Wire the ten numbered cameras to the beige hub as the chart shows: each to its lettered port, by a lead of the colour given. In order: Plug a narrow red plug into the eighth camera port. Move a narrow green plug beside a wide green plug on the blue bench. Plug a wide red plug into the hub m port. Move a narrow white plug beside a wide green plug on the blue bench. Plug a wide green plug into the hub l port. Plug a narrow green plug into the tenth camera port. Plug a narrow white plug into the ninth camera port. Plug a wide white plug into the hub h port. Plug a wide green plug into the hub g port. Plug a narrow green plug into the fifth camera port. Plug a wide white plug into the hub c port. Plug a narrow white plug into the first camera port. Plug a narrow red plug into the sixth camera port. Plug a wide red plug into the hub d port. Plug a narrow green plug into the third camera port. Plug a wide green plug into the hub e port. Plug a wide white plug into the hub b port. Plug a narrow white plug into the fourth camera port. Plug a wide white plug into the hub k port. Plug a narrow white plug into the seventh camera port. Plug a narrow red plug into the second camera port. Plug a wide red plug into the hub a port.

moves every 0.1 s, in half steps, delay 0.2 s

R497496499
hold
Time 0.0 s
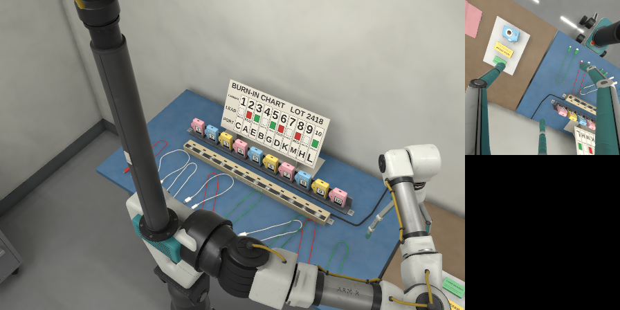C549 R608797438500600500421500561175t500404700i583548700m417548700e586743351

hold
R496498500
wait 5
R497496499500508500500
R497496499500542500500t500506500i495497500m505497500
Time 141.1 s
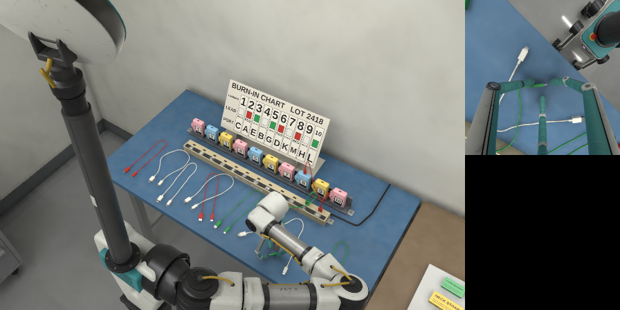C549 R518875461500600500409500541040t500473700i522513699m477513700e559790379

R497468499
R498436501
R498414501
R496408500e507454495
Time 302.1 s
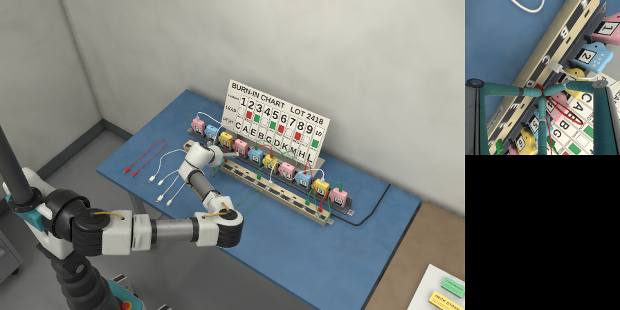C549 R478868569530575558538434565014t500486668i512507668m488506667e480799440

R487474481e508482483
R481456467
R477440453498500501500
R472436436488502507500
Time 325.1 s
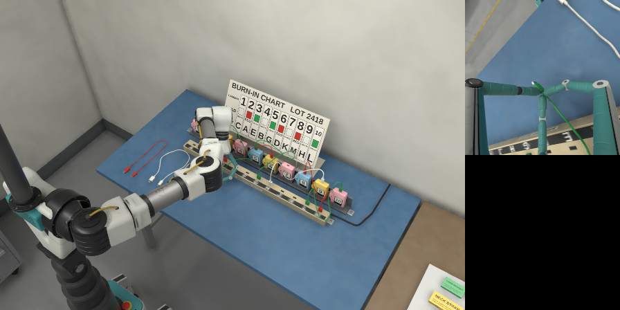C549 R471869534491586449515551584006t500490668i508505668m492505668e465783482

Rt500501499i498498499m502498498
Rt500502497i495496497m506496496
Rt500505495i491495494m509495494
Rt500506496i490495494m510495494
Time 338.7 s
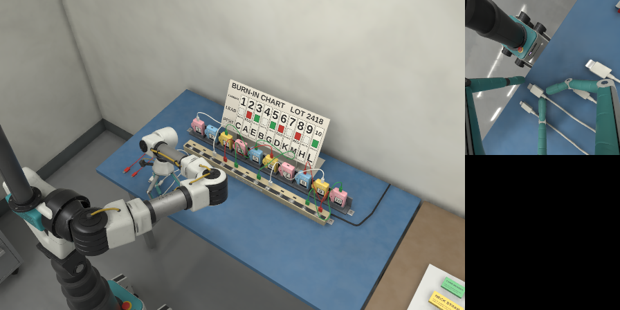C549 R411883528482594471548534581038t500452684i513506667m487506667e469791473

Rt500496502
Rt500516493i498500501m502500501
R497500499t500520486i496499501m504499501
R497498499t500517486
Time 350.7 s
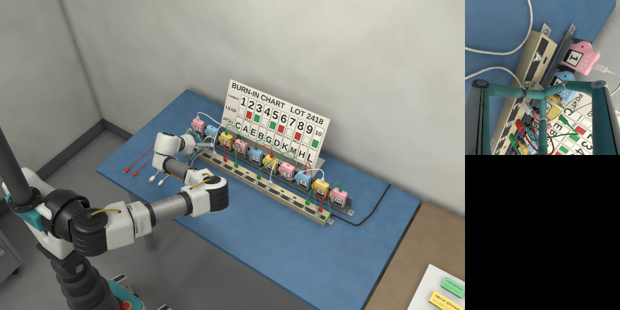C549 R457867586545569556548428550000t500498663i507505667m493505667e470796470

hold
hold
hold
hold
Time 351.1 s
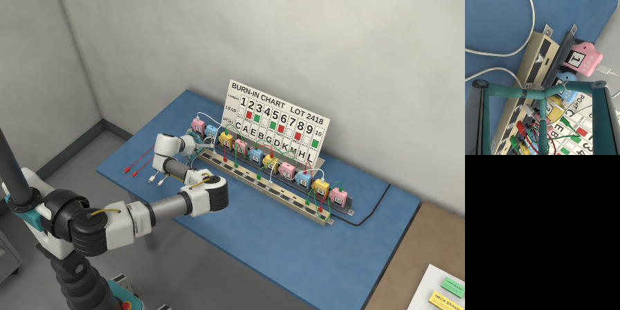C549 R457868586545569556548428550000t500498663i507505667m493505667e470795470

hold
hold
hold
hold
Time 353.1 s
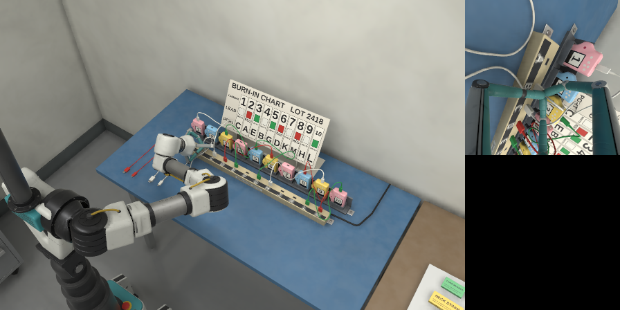C549 R457868586545569556548428550000t500498663i507505667m493505667e470795470

hold
hold
hold
hold
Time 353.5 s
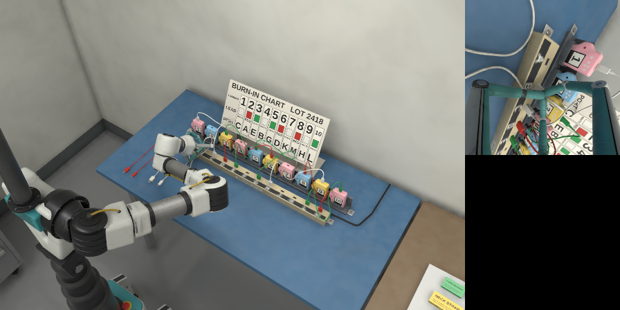C549 R457868586545569556548428550000t500498663i507505667m493505667e470795470

hold
hold
hold
hold
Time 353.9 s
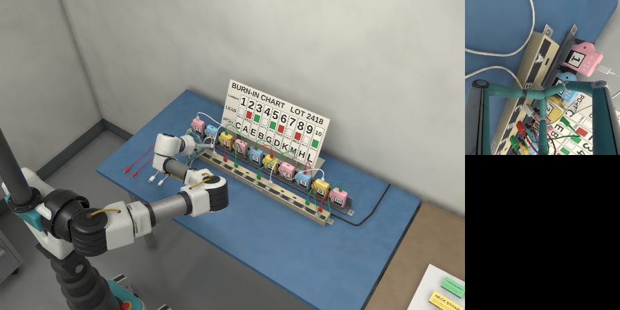C549 R457868586545570556548428550000t500498663i507505667m493505667e470795470

hold
R499504498t500502499i490494494m509493494
R497498499t500497501i495496496m504496497
R497496499t500491503i502501499m498500499
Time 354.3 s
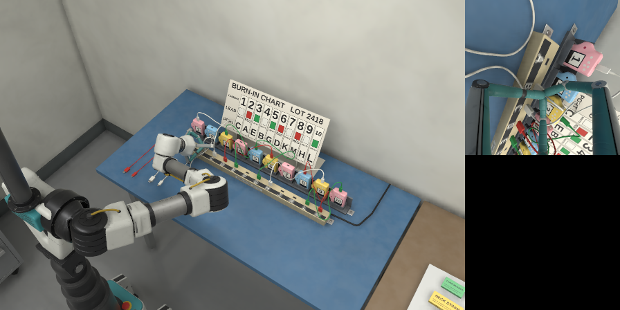C549 R457868586545570556548428550000t500498664i507505668m493505667e470795470

R497496497t500488504i505503500m494503500
Ri506504501m494504501
R494492496
R490486491i501501500
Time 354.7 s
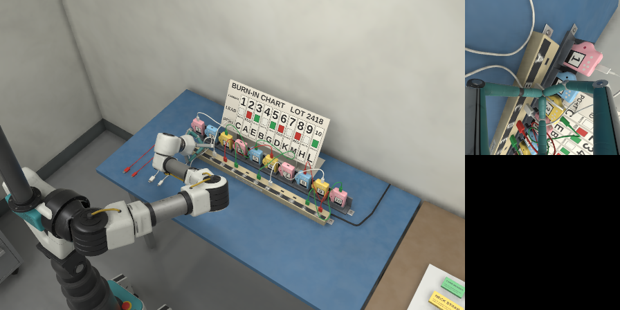C549 R457868586545570556548429551013t500486667i511506667m489506667e470795470

R484474483
R475460467
R464446457499498503500e517472479
R461442445487498510500e520456480
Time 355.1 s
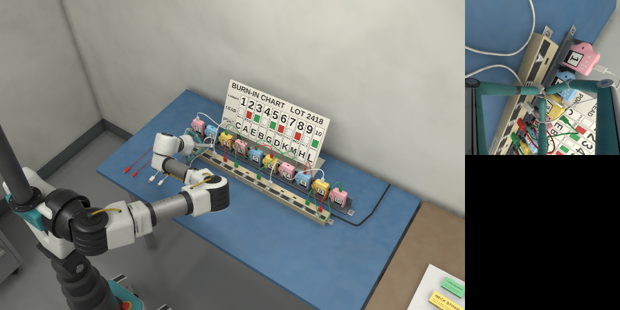C549 R455865584545570556548428551016t500486668i513507667m487508667e471794469

R458444440475496518500e521442482
R460454434466494522500e519440483
R462462429463494525500
R463470425461494526500
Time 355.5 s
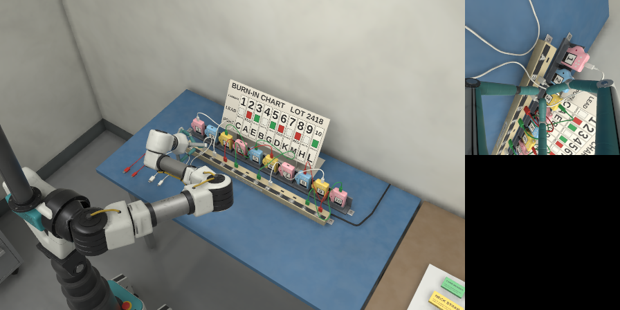C549 R447856572537579549553439559016t500486668i512507667m487508667e475785465

R464476422461494526500
R465484419461494526500
R467490420461494526500e508468483
R469498420461494526500
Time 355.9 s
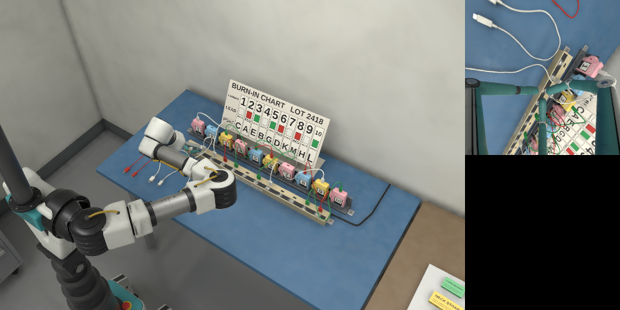C549 R441852559524592532557460571016t500486668i512507667m487508667e477778461

R469504420461494526500
R472516421461494526500
R473522424461494526500
R475534428461494526500
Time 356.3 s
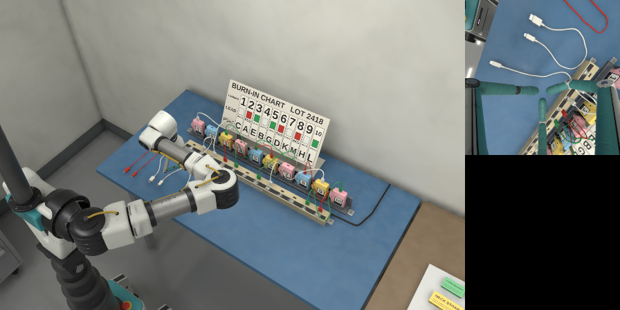C549 R435853543508599511558487580016t500486668i512507667m487508667e478775458

R477544433461494526500
R480556445461494526500
R485564456463494525500e488536523
R489568470469494520500e488534523
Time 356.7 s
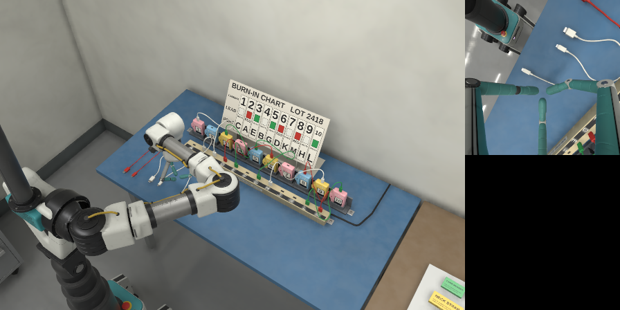C549 R430860529492599487555515582016t500486668i512507667m487508667e478778458

R493564484480496513500
R496544491490498507500
hold
hold
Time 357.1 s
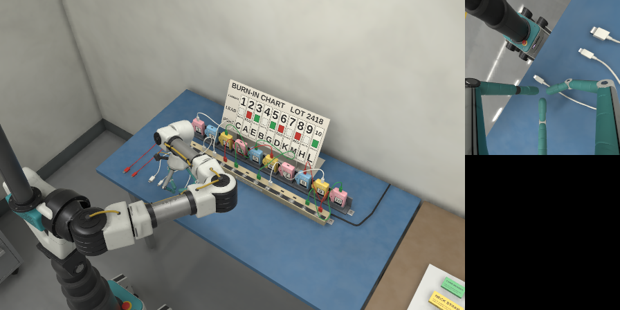C549 R427872523481593469549536579016t500486668i512507667m487508667e476784462

hold
Rt500502502
hold
Rt500496503
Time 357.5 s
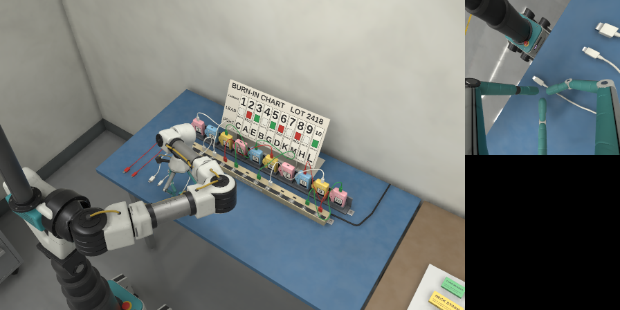C549 R428873522481593469549536579016t500486668i512507667m487508667e476785462

Rt500492504
Rt500492503
Rt500492503
Rt500492503
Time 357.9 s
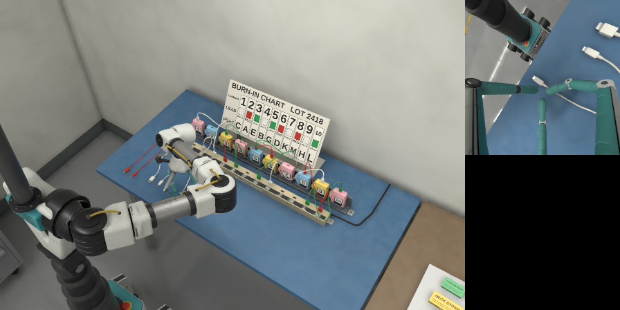C549 R428873523481593469549536579020t500481672i512507667m487508667e476784462

Rt500491503
Rt500491503
Rt500491502
Rt500493502
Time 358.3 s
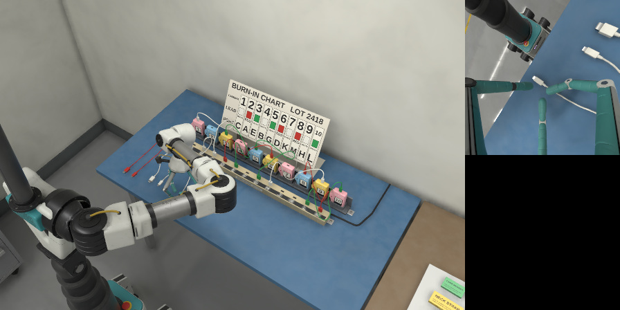C549 R428873523481593469549536579028t500469677i512507667m487508667e476784462

Rt500494502
Rt500496502
R495502498t500496502
R484528489496498502500t500497502
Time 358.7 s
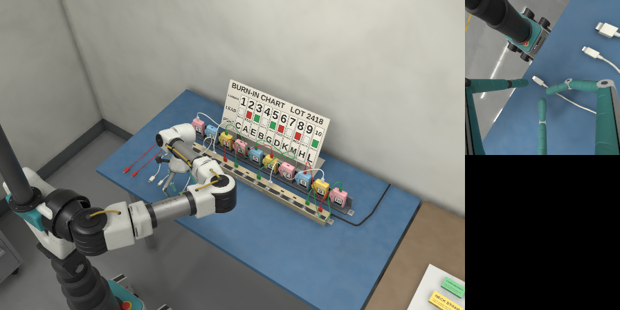C549 R428873523481593469549536579033t500460679i512507667m487508667e476784462

R475554483495498502500t500497502
R478558484495498502500t500497502
R487540490t500496502
R494518496t500496502
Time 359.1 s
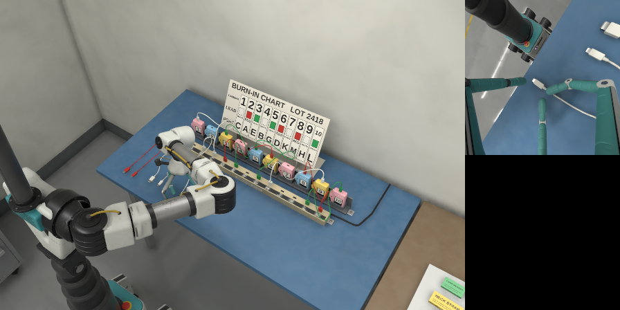C549 R425880520480592467548539579036t500456682i512507667m487508667e475789463

Rt500496502
Rt500496502m501500501
Rt500496502
Rt500496502
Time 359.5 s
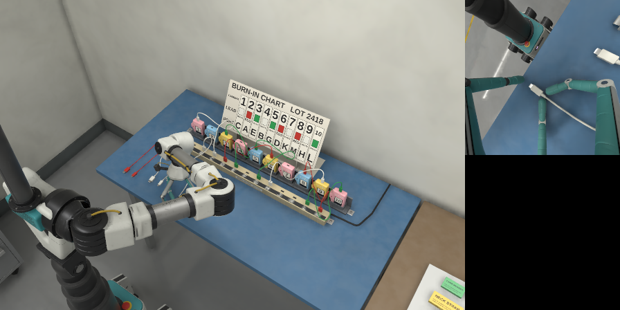C549 R424882520480592467548539579039t500451684i512507666m487507667e475790463

Rt500517493i498499501m502500501
R497500499t500520486i497498501m504499501
R498500501t500517486i496498501m504499501
Rt500507489i496498501m504498501
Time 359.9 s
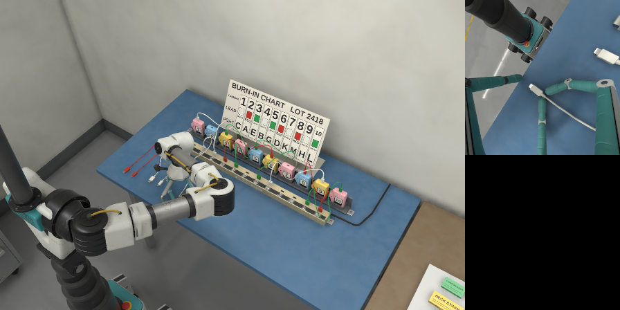C549 R424883520480592467548539579027t500464678i510505667m489505667e475790463

R498500501t500505495i496498501m504498501
R498502501t500504497i496498500m504498500
R499502503t500504499i500501500m500501500
Rt500505500
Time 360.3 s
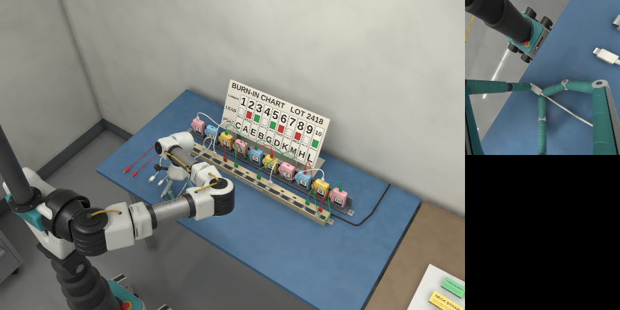C549 R424883520480592467548539579016t500472668i507502667m493503667e475790463

Rt500505500
R501496502t500505500
R501490502t500505500
R501478502t500505500
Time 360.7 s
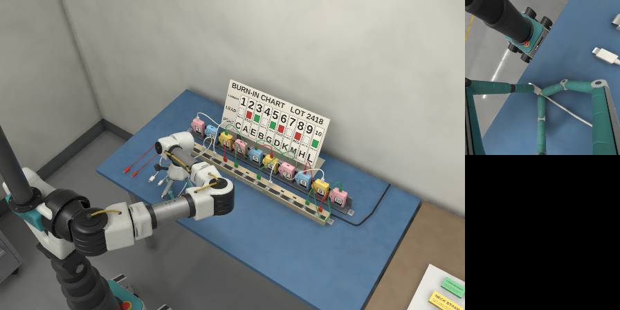C549 R424883520480592467548539579012t500478667i507502666m492502666e474790464

R498466501t500505500
R499454503t500505500
R501450506t500505500
R505448511t500505500
